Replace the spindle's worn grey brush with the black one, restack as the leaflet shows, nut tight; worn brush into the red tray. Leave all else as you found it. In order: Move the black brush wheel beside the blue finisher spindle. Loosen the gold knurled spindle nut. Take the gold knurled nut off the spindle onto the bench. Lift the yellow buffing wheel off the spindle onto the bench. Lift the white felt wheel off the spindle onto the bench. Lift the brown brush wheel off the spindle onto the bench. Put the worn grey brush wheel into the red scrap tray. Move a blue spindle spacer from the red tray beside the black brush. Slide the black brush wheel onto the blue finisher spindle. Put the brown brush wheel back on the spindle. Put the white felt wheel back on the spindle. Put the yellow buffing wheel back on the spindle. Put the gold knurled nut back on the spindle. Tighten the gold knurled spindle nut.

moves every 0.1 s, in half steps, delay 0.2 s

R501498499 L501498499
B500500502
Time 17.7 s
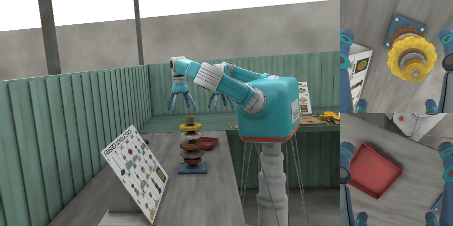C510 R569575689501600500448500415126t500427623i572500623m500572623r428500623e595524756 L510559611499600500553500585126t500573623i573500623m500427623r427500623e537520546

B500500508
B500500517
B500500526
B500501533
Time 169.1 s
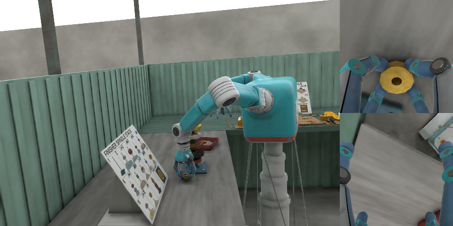C510 R583605774500600500458500409126t500427623i573500623m500572623r428500623e651544799 L507627575500600500453500412033t500523622i523500622m500477622r476500622e551534533

L501362504499488499500t500479488i470500482m500530481r530500482
L501360507500486500500t500476487i467500479m500533478r533500479
L501360510500484500500t500475485i466500477m500535476r534500477
L503360514500484500500t500475486m500535477
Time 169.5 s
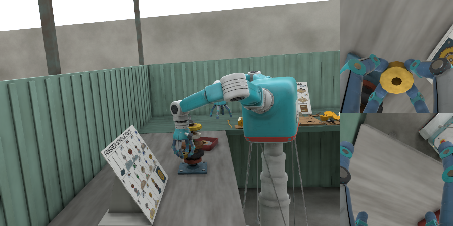C510 R583605774500600500458500409126t500427623i573500623m500572623r428500623e651544799 L508599576500600500461500408033t500523622i523500622m500477622r476500622e560530529

L507362521500484500500
L508364528499482499500
L512368541499478499500
L518376552500476500500
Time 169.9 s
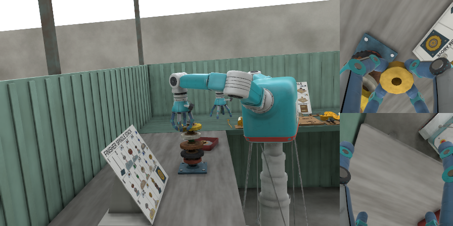C510 R583605774500600500458500409126t500427623i573500623m500572623r428500623e651544799 L509569580500600500473500404032t500523622i523500622m500477622r476500622e560527530

L526398569500474500500e459466541
L532426584500472500500e457460548
L533466591500474500500
L532504584500478500500
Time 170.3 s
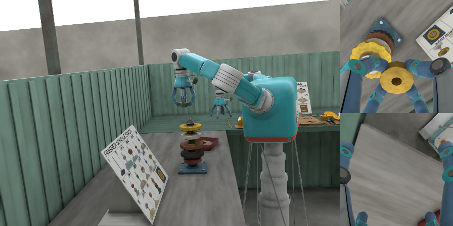C510 R583605774500600500458500409126t500427623i573500623m500572623r428500623e651544799 L515547595499600500492500400032t500523622i523500622m500477622r476500622e551520538

L522528557501484499500
L514536528501492499500
L507526510
hold
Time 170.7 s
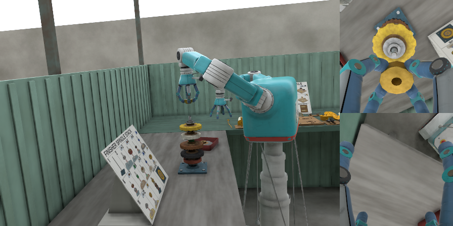C510 R583605774500600500458500409126t500427623i573500623m500572623r428500623e651544799 L519552608500600500504500400032t500523622i523500622m500477622r476500622e545518544

hold
hold
L500514497
L500534497
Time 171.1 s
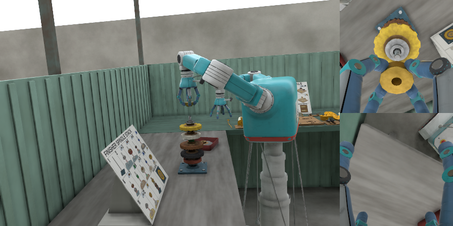C510 R583605774500600500458500409126t500427623i573500623m500572623r428500623e651544799 L519553608500600500504500400032t500523622i523500622m500477622r476500622e545518544

L500544497
L501544499
L501534499
L501522499
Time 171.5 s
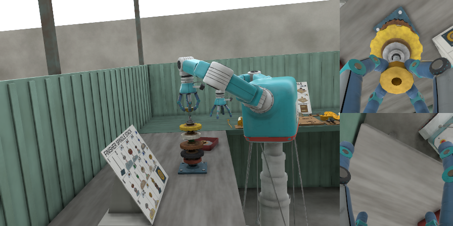C510 R583605774500600500458500409126t500427623i573500623m500572623r428500623e651544799 L519562608500600500504500400032t500523622i523500622m500477622r476500622e546521542

L501508499
hold
Li466501478r534501479
hold
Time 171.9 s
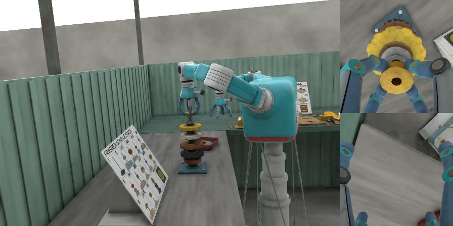C510 R583605774500600500458500409126t500427623i573500623m500572623r428500623e651544799 L519566608500600500504500400032t500523622i523500622m500477622r476500622e546522542

L501498499
L501506499
L501514499
L501514499
L501508499
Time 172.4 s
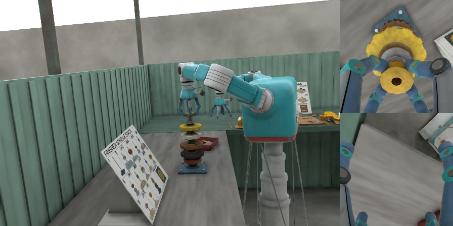C510 R583605774500600500458500409126t500427623i573500623m500572623r428500623e651544799 L519568608500600500504500400032t500523622i523500622m500477622r476500622e546522542

L501502499500508500500i466501477r534501478
L500500497500520500500
L500500497500540500500
L500500497500560500500
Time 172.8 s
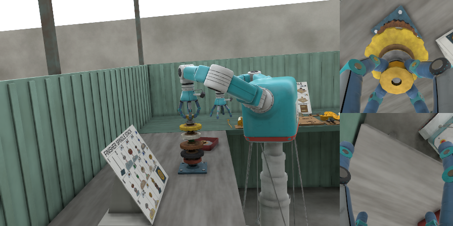C510 R583605774500600500458500409126t500427623i573500623m500572623r428500623e651544799 L519569608500600500497500400032t500523622i523500622m500477622r477500622e546522541

L500500497500584500500
L501500499500604500500e501496501
L501500499500612500500
L501500499501614499500
